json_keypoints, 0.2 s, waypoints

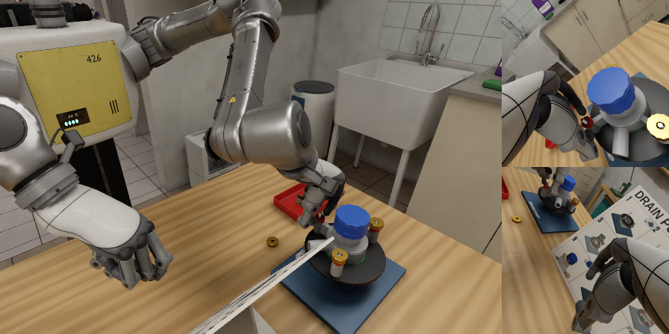R 601 -178 132, 0 0 -100, 90 43 0, 23, tips 15 24 122, 17 78 124, 7 47 80, -11 44 71. L 729 122 105, 0 0 -100, -14 -99 0, 14, tips 16 -30 122, 18 -72 124, 7 -47 79, -11 -44 71. Base. Camera 899 -278 477, -55 65 -53, 76 65 0
{"right": {"points": [599.9, -177.9, 252.5, 581.2, -187.3, 132.4, 619.8, -169.0, 132.6], "thumb": [15.3, 23.7, 122.3], "index": [16.9, 77.8, 123.6], "middle": [7.0, 47.3, 79.7], "ring": [-10.6, 43.8, 71.0]}, "left": {"points": [729.0, 121.1, 224.7, 726.2, 105.2, 104.7, 731.0, 138.3, 104.8], "thumb": [16.3, -29.8, 122.2], "index": [17.5, -72.0, 124.1], "middle": [6.5, -47.0, 79.5], "ring": [-10.7, -43.5, 71.2]}, "base": [0.0, 0.0, 0.000]}

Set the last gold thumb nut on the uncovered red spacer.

{"right": {"points": [600.0, -177.8, 252.4, 581.4, -187.2, 132.4, 619.6, -169.1, 132.5], "thumb": [15.0, 24.1, 122.3], "index": [16.6, 77.3, 123.5], "middle": [7.0, 47.3, 79.8], "ring": [-10.6, 43.8, 70.8]}, "left": {"points": [729.0, 120.5, 234.7, 726.2, 104.6, 114.7, 731.0, 137.6, 114.8], "thumb": [16.6, -29.6, 122.2], "index": [17.5, -71.4, 124.1], "middle": [6.2, -47.2, 79.9], "ring": [-10.6, -43.5, 71.3]}, "base": [0.2, 0.1, 0.000]}
